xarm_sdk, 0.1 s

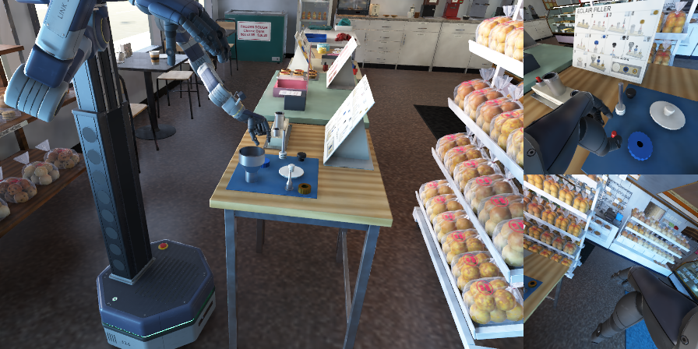R 493 -359 1322, 17 21 -96, 98 8 19, 96, tips 15 -12 123, 21 106 124, 4 106 125, -13 107 122, -28 104 102. L 428 228 898, 43 -30 -85, -57 -82 0, 22, tips 15 -21 125, 15 -73 126, 6 -44 74, -9 -40 66, -22 -39 60. Base. Camera 849 -998 1460, -28 83 -48, 94 34 2
right.set_servo_cartesian([492.6, -359.5, 1322.3, 169.0, -11.2, 96.6])
right.set_gripper_position(850)
right.move_thumb(14.9, -12.1, 123.1)
right.move_index(21.1, 105.7, 124.2)
right.move_middle(4.0, 106.3, 125.3)
right.move_ring(-12.5, 106.7, 121.6)
right.move_little(-28.1, 104.4, 102.2)
left.set_servo_cartesian([428.3, 228.0, 898.0, 179.8, -31.6, -34.6])
left.set_gripper_position(195)
left.move_thumb(15.0, -21.1, 124.5)
left.move_index(14.9, -72.7, 125.9)
left.move_middle(6.2, -43.6, 74.3)
left.move_ring(-9.5, -39.9, 66.2)
left.move_little(-21.6, -38.7, 59.7)
base.move(0.0, 0.0, 0.0)

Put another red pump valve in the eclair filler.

right.set_servo_cartesian([492.0, -359.8, 1322.3, 169.0, -11.3, 96.5])
right.move_thumb(14.9, -12.0, 123.1)
left.set_servo_cartesian([427.9, 227.4, 887.2, 179.8, -31.6, -34.5])
left.move_thumb(15.1, -21.0, 124.5)
left.move_index(14.8, -72.4, 125.9)
left.move_middle(6.1, -43.8, 74.6)
left.move_ring(-9.5, -39.9, 66.3)
left.move_little(-21.5, -38.7, 59.8)
base.move(0.2, 0.0, 0.0)
